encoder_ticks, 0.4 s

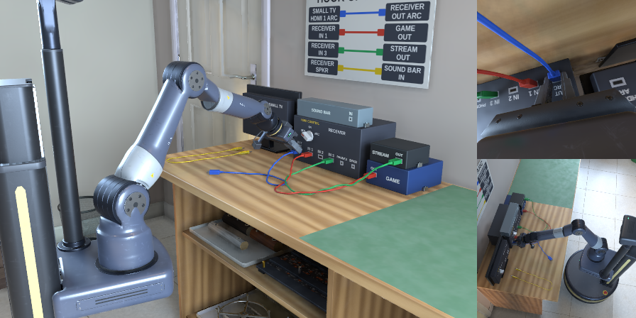R joints -24 44 64 -21 27 27, 715 253 50, 72 15 -68, -20 98 -1, 20. Torso joints 275. Base. Camera -114 -1179 478, 38 89 -27, 92 -39 -1
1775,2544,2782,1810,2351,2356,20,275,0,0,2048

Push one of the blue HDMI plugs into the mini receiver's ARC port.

1776,2543,2783,1811,2351,2355,31,275,0,0,2048
